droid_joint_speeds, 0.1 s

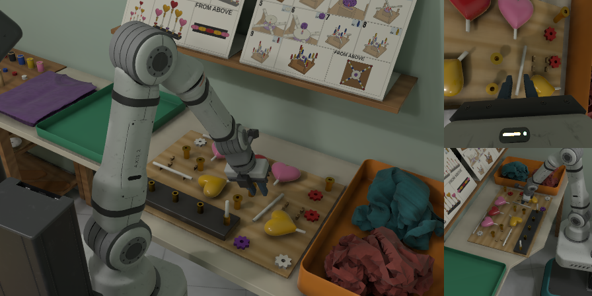R joints 22 9 138 142 -10 11, 450 -183 860, 35 -26 -90, 1 -96 28, 24. Torso joints 391. Base. Camera -497 -480 1685, 75 33 -57, 41 -91 2

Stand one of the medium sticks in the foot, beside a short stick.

[0.23, 0.11, 0.06, 0.03, 0.66, 0.27, 0.78, 0.000, 0.000, 0.000, 0.00]
